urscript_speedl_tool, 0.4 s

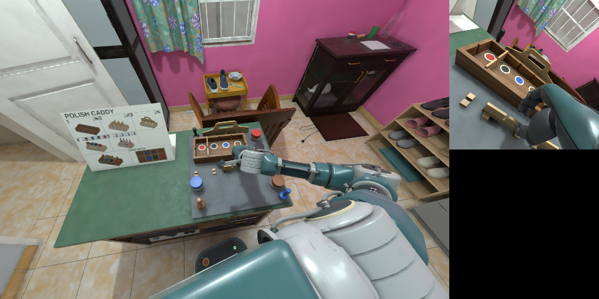R 56 614 357, -1 100 5, -16 -5 99, 19, tips 15 30 124, 23 64 125, 6 64 125, -10 40 66, -21 39 59. Base. Head -22 55. Camera 701, 0 82 57, 100 0 0

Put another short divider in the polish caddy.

speedl(in_tool([0.001, -0.004, 0.059, 0.00, 0.00, 0.00]), a=5)
rq_move(205)
set_thumb([0.000, 0.000, 0.000])
set_index([0.000, 0.000, 0.000])
set_middle([0.000, 0.000, 0.000])
set_ring([0.000, 0.000, 0.000])
set_little([0.000, 0.000, 0.000])
set_base([0.000, 0.000, 0.000])
set_head([0.00, 0.00])
